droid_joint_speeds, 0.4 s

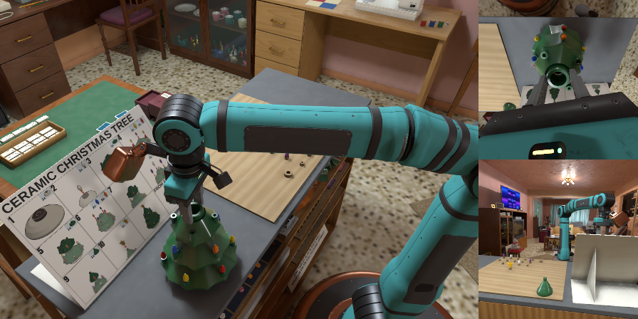R joints -20 -10 99 0 91 16, 527 170 210, 0 0 -100, -7 100 0, 43. Camera 227 590 812, 31 -67 -67, -91 -41 -1

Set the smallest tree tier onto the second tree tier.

[0.00, 0.00, 0.05, 0.00, -0.05, 0.00, 0.70]
